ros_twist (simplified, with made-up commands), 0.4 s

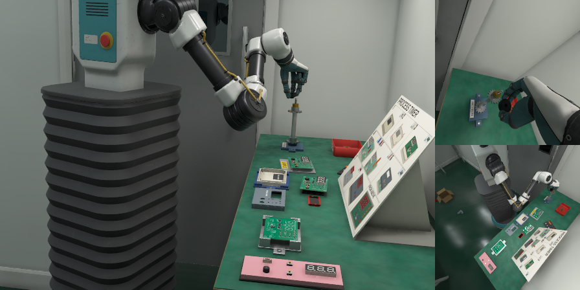R 469 -366 209, 15 -6 -99, 97 -17 16, 23, tips 15 26 124, 24 63 125, 6 64 125, -10 43 56, -22 42 51. Base. Camera -1198 -1031 464, 84 48 -25, 50 -86 4

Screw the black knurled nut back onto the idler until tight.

twist: {linear: {x: 0.123, y: 0.006, z: 0.001}, angular: {x: 0.13, y: 0.30, z: 0.00}}
gripper: {position: 0.008}
thumb: {thumb_x: 0.000, thumb_y: 0.000, thumb_z: 0.000}
index: {index_x: 0.000, index_y: 0.000, index_z: 0.000}
middle: {middle_x: 0.000, middle_y: 0.000, middle_z: 0.000}
ring: {ring_x: 0.000, ring_y: 0.000, ring_z: 0.000}
little: {little_x: 0.000, little_y: 0.000, little_z: 0.000}
cmd_vel: {linear: {x: 0.000, y: 0.000}, angular: {z: 0.000}}
